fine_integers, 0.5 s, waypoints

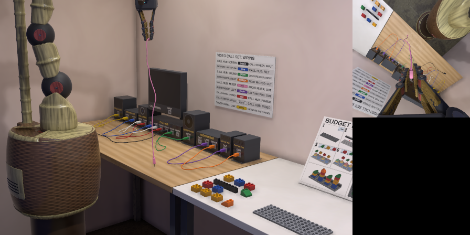R 413 -159 1390, 16 11 -98, -62 79 -1, 11. Base. Camera -853 -1718 1451, 66 72 -21, 74 -68 0
41312,-15911,139047,-9622,27915,739,1054,0,0,0

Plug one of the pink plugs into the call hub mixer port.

50652,-8681,123817,-8068,28337,613,0,-4,-17,-1
